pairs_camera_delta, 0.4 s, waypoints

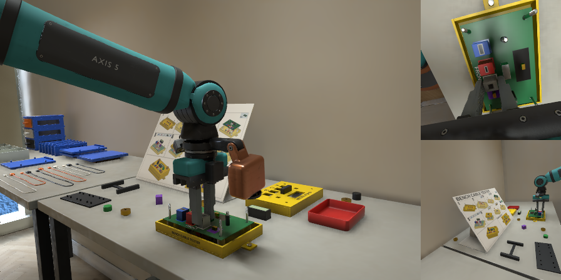R -15 151 622, 3 99 13, 67 -12 74, 25. Camera 281, -3 -99 -13

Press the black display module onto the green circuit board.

position x=+1 y=-14 z=-1 rotation rx=-0.3 ry=+0.0 rz=+0.4
